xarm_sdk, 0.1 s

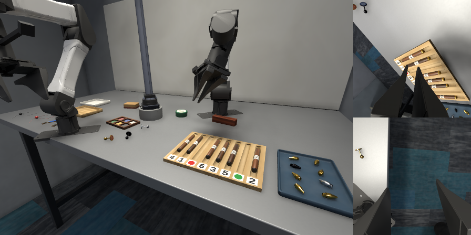R 234 -300 166, 29 19 -94, 85 -50 17, 75. L 211 126 118, 26 -48 -84, 17 88 -45, 15. Camera 688 -72 238, -91 25 -33, 27 96 -2
right.set_servo_cartesian([234.3, -300.4, 166.2, 169.9, -17.8, 62.8])
right.set_gripper_position(850)
left.set_servo_cartesian([211.2, 126.3, 117.9, -152.0, 17.8, 178.3])
left.set_gripper_position(169)

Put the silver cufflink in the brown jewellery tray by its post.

right.set_servo_cartesian([234.4, -300.3, 166.2, 169.9, -17.8, 62.8])
left.set_servo_cartesian([198.1, 106.2, 115.6, -154.4, 23.1, 165.2])
